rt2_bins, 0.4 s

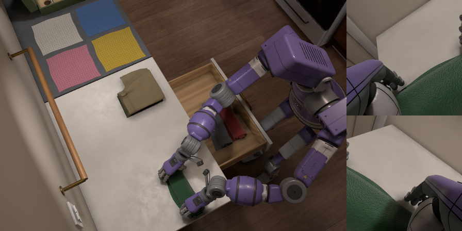R 670 -17 836, -5 3 -100, 100 5 -5, 96, tips 15 -12 123, 21 103 125, 4 105 126, -12 106 122. L 661 147 835, -5 -4 -100, -100 -5 5, 96, tips 15 11 123, 21 -103 125, 4 -105 125, -12 -106 122. Base. Camera 881 395 2415, -20 -39 -90, -89 46 0

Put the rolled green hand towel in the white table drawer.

0 128 128 118 128 128 129 0 128 128 128 128 128 128 128 128 128 128 128 128 129 128 119 128 128 128 0 128 128 128 128 128 128 128 128 128 128 128 128 128 128 128
